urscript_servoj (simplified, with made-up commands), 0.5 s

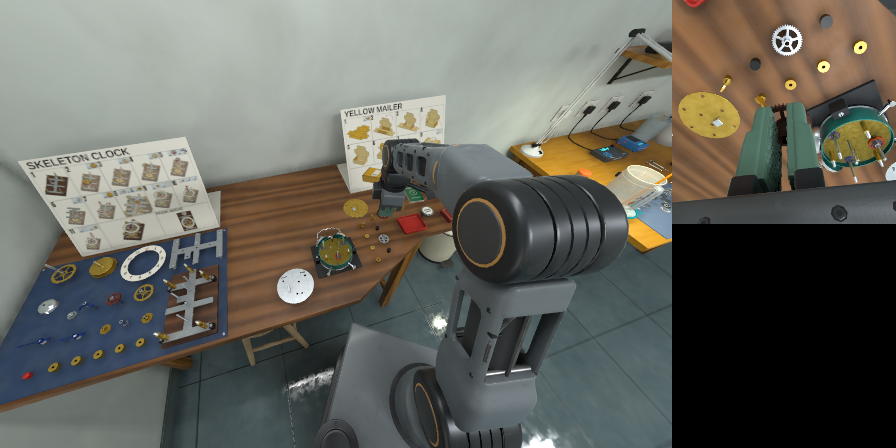R joints -23 20 100 1 60 -80, 474 178 145, 0 1 -100, -97 -23 0, 9. Torso joints 472. Base. Head 17 52. Camera 12 189 643, 59 18 -79, 29 -96 0
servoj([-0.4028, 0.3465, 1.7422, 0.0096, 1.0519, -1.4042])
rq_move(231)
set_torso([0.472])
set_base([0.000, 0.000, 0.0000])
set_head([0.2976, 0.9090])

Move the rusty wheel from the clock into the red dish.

servoj([-0.1844, 0.5662, 1.5990, 0.0023, 0.9712, -1.4014])
rq_move(255)
set_base([0.000, 0.000, 0.0002])
